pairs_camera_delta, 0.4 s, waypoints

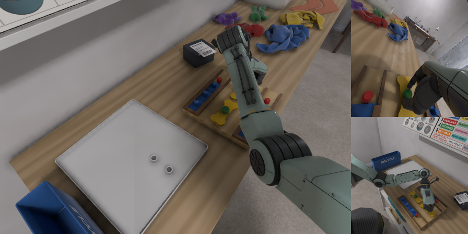R 276 -128 754, 4 63 78, 92 -32 22, 17, tips 18 31 148, 21 79 150, 8 54 84, -13 50 75. Base. Camera 573, -3 -63 -78

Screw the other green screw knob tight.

position x=+0 y=+0 z=-1 rotation rx=-0.1 ry=+0.0 rz=+0.0 grip=-9 thumb thumb_x=-20 thumb_y=+9 thumb_z=+0 index index_x=+18 index_y=-7 index_z=+0 middle middle_x=+0 middle_y=+0 middle_z=-1 ring ring_x=+0 ring_y=+0 ring_z=-1 | base forward=+0 left=+0 turn_left=+0.0
